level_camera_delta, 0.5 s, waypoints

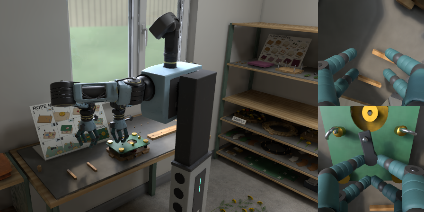R -190 725 1413, 3 100 3, 66 0 -75, 13, tips 19 -15 130, 19 15 130, -19 5 127, -19 -6 127. L -340 696 1310, 0 100 1, 93 0 -37, 41, tips 19 29 131, 19 -29 131, -19 -29 131, -19 29 131. Base. Camera 820, 1 34 94, 100 -4 0

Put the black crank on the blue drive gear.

R500513500502502499487t500515494i500477489m500486492r500514492 L500500500500500500499t500500500i500500500m500501500r500500500 B500500500
